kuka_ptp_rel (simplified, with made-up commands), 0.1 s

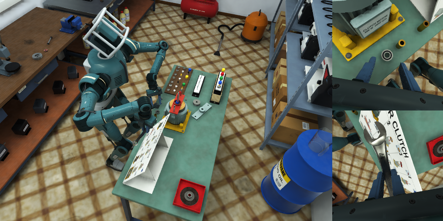R joints 127 64 -109 100 -72 101 -43, 430 -346 1101, 0 0 -100, 98 -20 0, 17. L joints 68 50 -102 134 -142 58 47, 336 84 830, 32 -37 -87, -76 -65 0, 53. Torso joints 384. Base. Camera 737 -1047 2150, -18 63 -76, 95 32 4

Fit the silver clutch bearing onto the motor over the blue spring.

R: GRIP(0.0)
L: PTP_REL {A1 -1.12, A2 -1.34, A3 -0.09, A4 -1.84, A5 -1.00, A6 -0.54, A7 0.11}
